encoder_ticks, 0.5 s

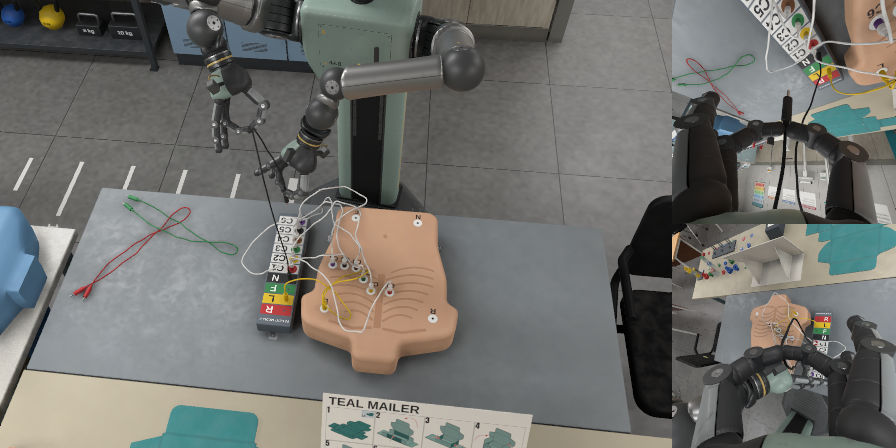R joints 137 44 -98 95 -64 28 -124, 604 -121 521, 48 51 -71, 33 -86 -40, 0, tips 0 -9 130, 23 77 145, 0 4 132, -23 78 146. L joints 121 15 -104 106 -56 0 57, 564 -80 274, 43 -34 -84, 61 79 0, 1, tips 0 12 129, 23 -78 145, 0 -7 131, -23 -87 141. Torso joints 679. Base. Camera 1546 329 1571, -57 -16 -81, -25 97 -2
3610,2546,929,3128,1322,2361,639,0,0,-9,130,23,77,145,0,4,132,-23,78,146,3422,2223,859,3253,1406,2043,2699,1,0,12,129,23,-78,145,0,-7,131,-23,-87,141,679,0,0,2048

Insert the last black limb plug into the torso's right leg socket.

3567,2414,957,3088,1244,2398,927,0,0,0,124,23,78,145,0,-11,121,-23,77,146,3430,2562,814,3438,1493,2164,2327,0,0,-1,120,23,-78,145,0,13,116,-23,-89,140,680,0,0,2048
